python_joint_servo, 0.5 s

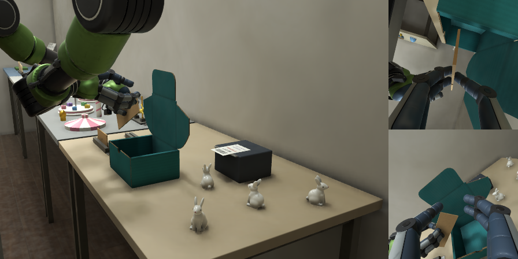R joints -94 -19 85 -105 -78 -119, 298 -1 240, 95 -19 -24, -30 -80 -52, 38, tips 0 -28 145, 12 28 146, -12 28 146. L joints 21 -11 77 74 -76 157, 346 97 172, -24 -92 -30, 96 -19 -19, 0, tips 0 8 145, 12 -7 147, -12 -7 146. Torso joints 815. Base. Camera -205 -792 382, 65 71 -25, 74 -67 0
right.servo_j([-1.648, -0.340, 1.491, -1.837, -1.362, -2.077])
right.gripper.move(0.038)
right.move_thumb(0.000, -0.028, 0.145)
right.move_index(0.012, 0.028, 0.146)
right.move_middle(-0.012, 0.028, 0.146)
left.servo_j([0.366, -0.184, 1.349, 1.283, -1.331, 2.739])
left.gripper.move(0.000)
left.move_thumb(0.000, 0.008, 0.145)
left.move_index(0.012, -0.007, 0.147)
left.move_middle(-0.012, -0.007, 0.146)
torso.move(0.815)
base.move(0.000, 0.000, 0.000)

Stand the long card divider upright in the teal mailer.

right.servo_j([-1.629, -0.365, 1.512, -1.849, -1.349, -2.070])
right.gripper.move(0.040)
left.servo_j([0.051, -0.311, 1.634, 1.005, -0.989, 2.814])
left.move_thumb(0.000, -0.002, 0.140)
left.move_index(0.012, 0.001, 0.143)
left.move_middle(-0.012, 0.001, 0.142)
